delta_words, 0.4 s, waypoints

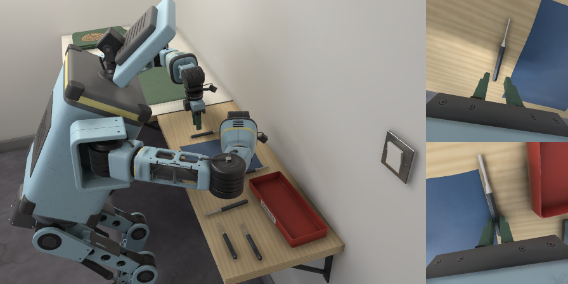R 50 921 1186, 0 100 0, 32 0 -95, 13. L -105 876 1448, 1 100 0, 33 0 -94, 32. Base. Camera 936, -3 55 83, 100 5 0

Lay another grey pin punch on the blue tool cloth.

R right 0 tipaway 0 close 2 L right 9 down 47 away 2 tipaway 0 B500500500
